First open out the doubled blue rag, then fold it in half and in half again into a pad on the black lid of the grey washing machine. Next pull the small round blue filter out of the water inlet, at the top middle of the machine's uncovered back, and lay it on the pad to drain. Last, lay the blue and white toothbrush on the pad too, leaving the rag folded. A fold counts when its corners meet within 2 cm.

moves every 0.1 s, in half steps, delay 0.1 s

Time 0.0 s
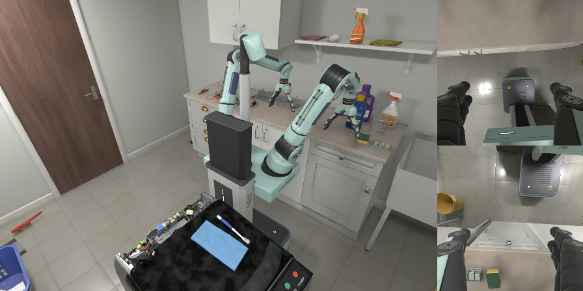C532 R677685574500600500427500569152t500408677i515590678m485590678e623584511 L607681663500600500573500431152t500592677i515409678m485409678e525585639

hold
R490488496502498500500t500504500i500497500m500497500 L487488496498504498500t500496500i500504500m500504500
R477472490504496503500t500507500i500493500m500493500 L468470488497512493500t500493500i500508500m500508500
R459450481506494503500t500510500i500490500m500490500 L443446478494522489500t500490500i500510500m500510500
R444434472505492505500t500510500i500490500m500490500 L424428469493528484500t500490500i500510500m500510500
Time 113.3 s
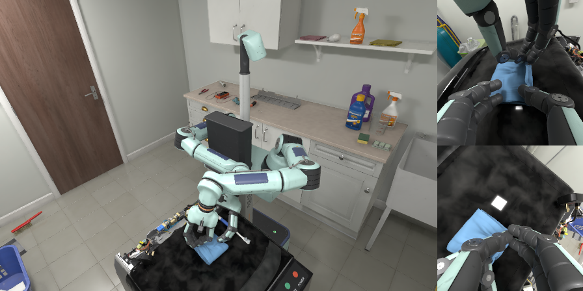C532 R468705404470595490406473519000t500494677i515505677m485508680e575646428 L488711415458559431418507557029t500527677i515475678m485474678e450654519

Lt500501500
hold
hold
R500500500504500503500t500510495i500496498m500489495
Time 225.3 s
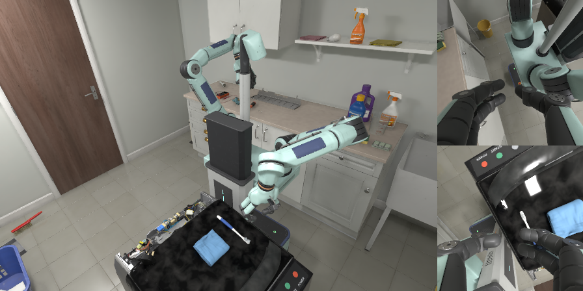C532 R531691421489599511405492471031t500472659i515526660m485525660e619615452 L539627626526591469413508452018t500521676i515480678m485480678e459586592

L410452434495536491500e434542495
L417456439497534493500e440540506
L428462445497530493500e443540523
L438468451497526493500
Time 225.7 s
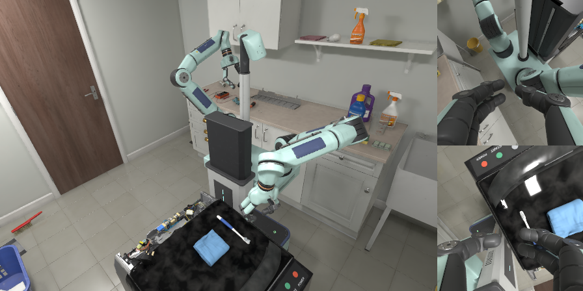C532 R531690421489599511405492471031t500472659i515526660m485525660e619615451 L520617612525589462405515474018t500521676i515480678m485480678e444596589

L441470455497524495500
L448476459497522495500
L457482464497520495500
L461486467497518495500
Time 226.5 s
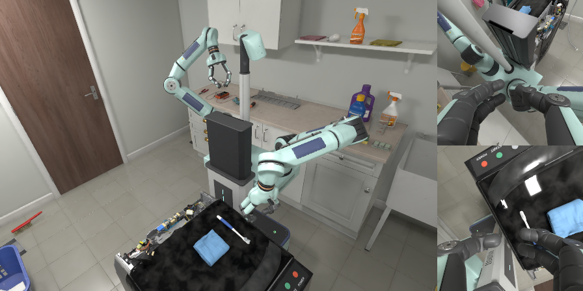C532 R531690421489599511405492471031t500472659i515526660m485525660e619615451 L500610595520587455403524503018t500521676i515480678m485480678e426612611

L433496440499530492500e487538561
L425502430498536489500e486538554
L413510418498542487500e487538551
L406518411498546487500e490536545
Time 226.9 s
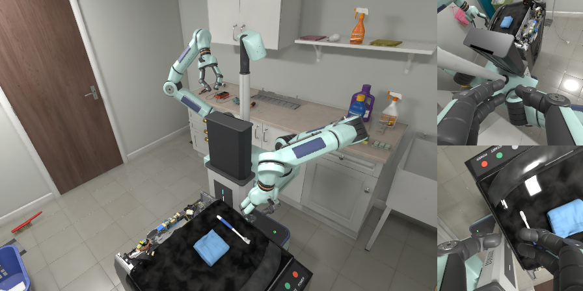C532 R531690421489599511405492471031t500472659i515526660m485525660e619615452 L485610581515586451408531526018t500521676i515480678m485480678e423621624

L405524406498548487500e494532535
L407526405498550486500e497524528
L407528405498550486500e492518509
L409534405498548486500
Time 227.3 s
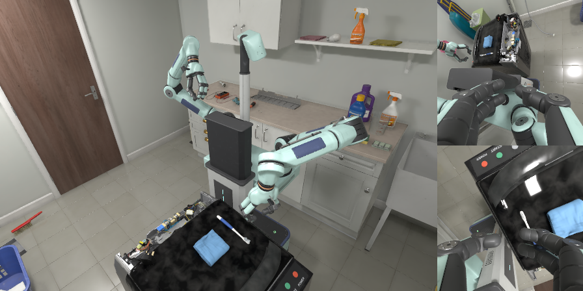C532 R531690421489599511405492471031t500472659i515526660m485525660e619615452 L464615561506585448427539556018t500521676i515480678m485480678e421627632

L415540406498546486500
L422550409499546484500
L430558413498548479500e467542456
L437570416498546477500e463552453
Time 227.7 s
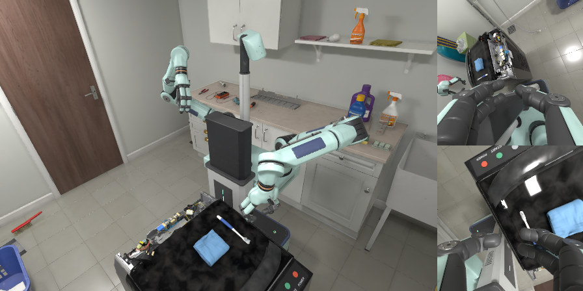C532 R531691421489599511405492471031t500472659i515526660m485525660e619615452 L446625542498586448455545577018t500521676i515480678m485480678e417632627

L443580419498544475500e465558455
L451590420499542473500e466566460
L458600424497542473500e466580460
L464606427497542471500e468588460
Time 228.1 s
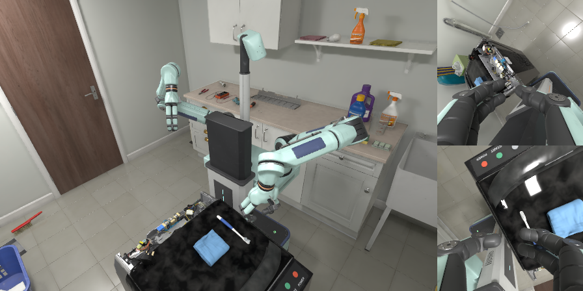C532 R531691421489599511405492471031t500472659i515526660m485525660e619615452 L434643525498586449490550586018t500521676i515480678m485480678e410644619

L468610427497542469500e474590463
L468612427498540467500e478596462
L470614428498540467500e487578482
L470614428497540469500e495548503
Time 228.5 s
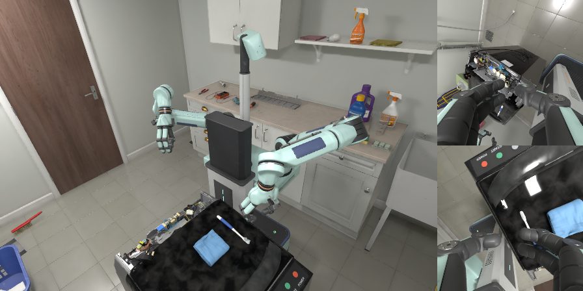C532 R531690421489599511405492471031t500472659i515526660m485525660e619615452 L427667510503586449527549583018t500521676i515480678m485480678e404662611

L468612429497542469500e500522514
L468610427497542469500e501502516
L466612427497540469500e502490513
L468612427495540469500e501494496
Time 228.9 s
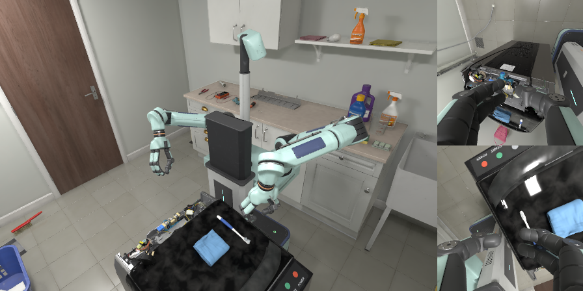C532 R531691421489599511405492471031t500472659i515526660m485525660e619615451 L419691496507585448561538570018t500521676i515480678m485480678e404668613

L468610429495540469500e498500486
L471604432497538471500e497506473
L477592435498532477500e496508465
L490576441497522483500e497504459
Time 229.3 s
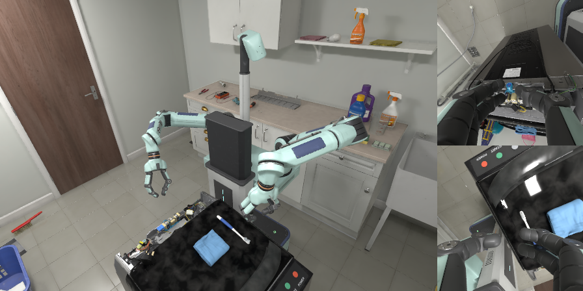C532 R531690421489599511405492471031t500472659i515526660m485525660e619615452 L413714482510583445584523549018t500521676i515480678m485480678e403667609

L501560449498514489500e499500461
L508548455e500494464
L511542457498504500500e501492460
L511538459e501500462
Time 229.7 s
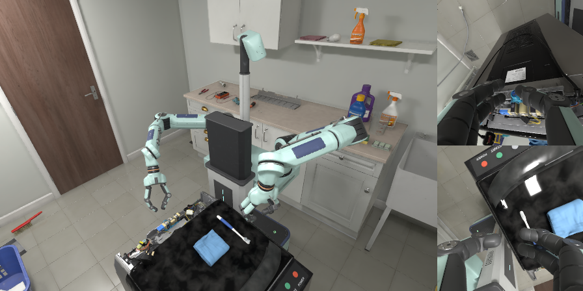C532 R531691421489599511405492471031t500472659i515526660m485525660e619615452 L412727472511582443589517542018t500521676i515480678m485480678e403668601

L510536463
L509530469
L508522477e502502478
L504512487e502492488
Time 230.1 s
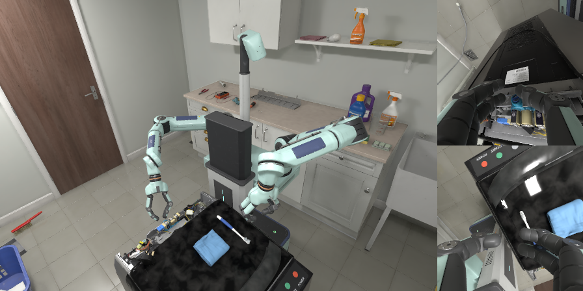C532 R531691421489599511405492471031t500472659i515526660m485525660e619615452 L414734464510581443590517541018t500521676i515480678m485480678e403670593

hold
L500498500
hold
hold
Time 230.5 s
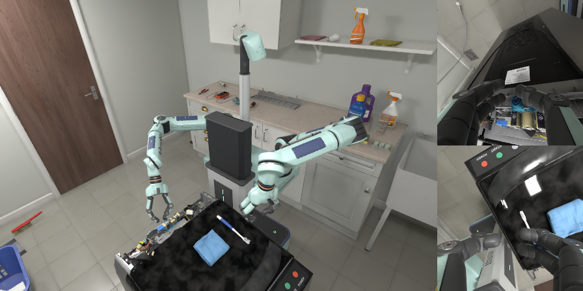C532 R531690421489599511405492471031t500472659i515526660m485525660e619615452 L414735463510581443590518541018t500521676i515480678m485480678e404669591

hold
L507502497
L514502492500498498500
L516502491
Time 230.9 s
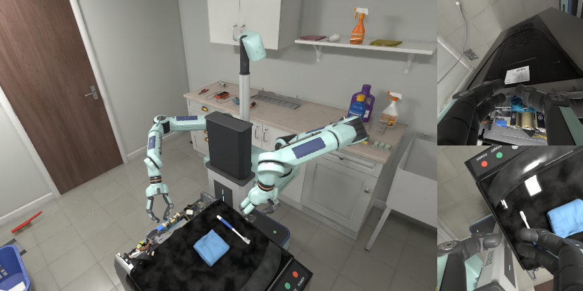C532 R531690421489599511405492471031t500472659i515526660m485525660e619615452 L415735463510581443590518541018t500521676i515480678m485480678e404669591

L512500492
L507500495
L505500497
L503500496
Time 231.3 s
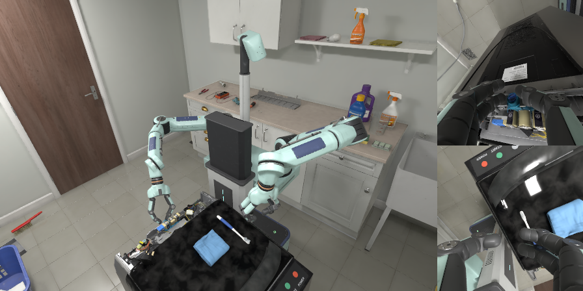C532 R531690421489599511405492471031t500472659i515526660m485525660e619615452 L418736461511581443589517542018t500521676i515480678m485480678e404669589

L503498496
L503498496
hold
L502500498
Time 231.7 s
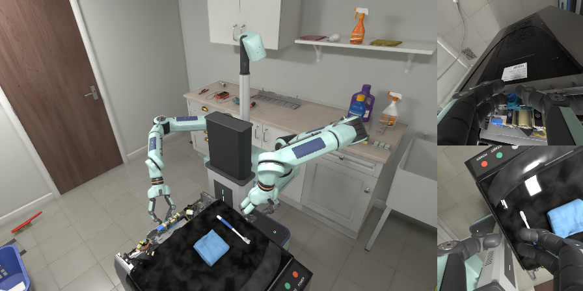C532 R531690421489599511405492471031t500472659i515526660m485525660e619615452 L418736461511581443589517542018t500521676i515480678m485480678e404669589

hold
hold
Lt500498501i500504500m500502501
Lt500496501i500505500m500504501
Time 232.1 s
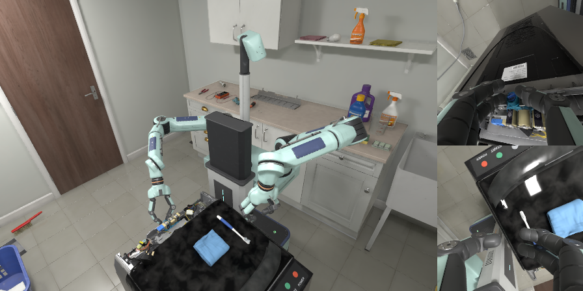C532 R531690421489599511405492471031t500472659i515526660m485525660e619615452 L418736461511581443589517542018t500520676i515480678m485480678e404669588

Lt500496500i500505500m500505500
Lt500495500i500505500m500506500
Lt500495500i500505500m500501500
Lt500495500i500505500
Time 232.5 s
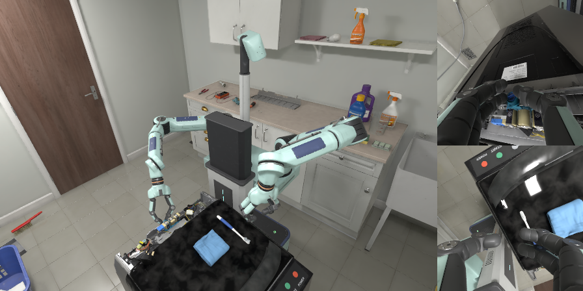C532 R531690421489599511405492471031t500472659i515526660m485525660e619615452 L418736461511581443589517542008t500516677i515486678m485483679e404669588

Lt500499500i500506500
Lt500498499i500501500m500504499
Lt500498499i500500499
Lt500497499i500500499m500505499
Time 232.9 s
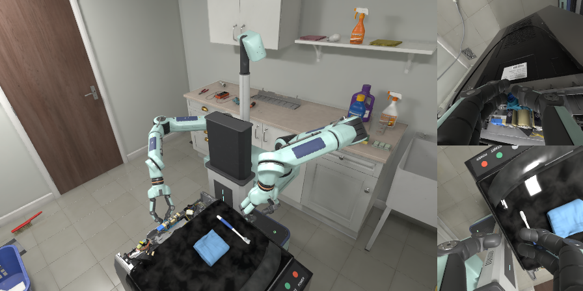C532 R531690421489599511405492471031t500472659i515526660m485525660e619615452 L418736461511581443589517542004t500513677i515491678m485484679e404669588

hold
hold
L500500500500498502500
L500500500502496502500
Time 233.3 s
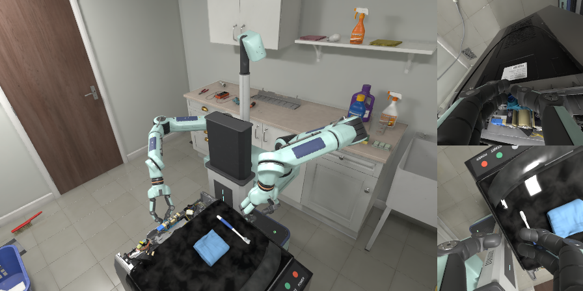C532 R531690421489599511405492471031t500472659i515526660m485525660e619615452 L418736461511581443589517542002t500512676i515491678m485485679e404669588

L500500500502494502500
L500500500502492502500
L500500500502492500500
L500500500502494500500e501490494
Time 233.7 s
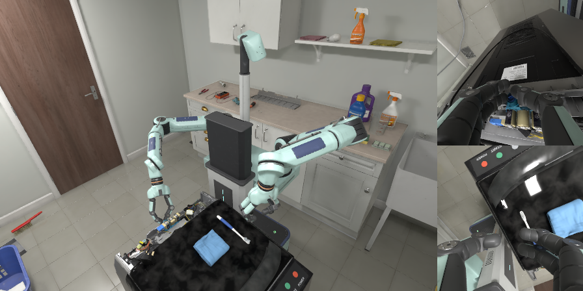C532 R531690421489599511405492471031t500472659i515526660m485525660e619615452 L418736461512582444587518546001t500512676i515491678m485484679e404669588

hold
hold
hold
hold
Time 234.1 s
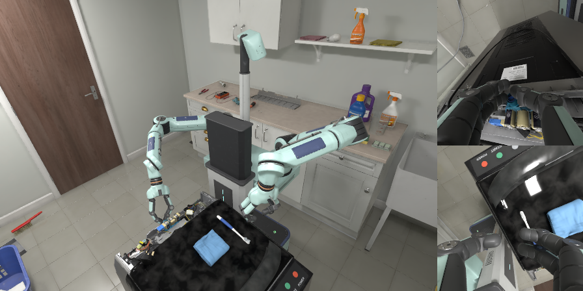C532 R531691421489599511405492471031t500472659i515526660m485525660e619615451 L418736461513582445586518547001t500511676i515491678m485484679e404668587

hold
hold
Lt500502500i500498500m500502499
Lt500507500i500493500m500498499
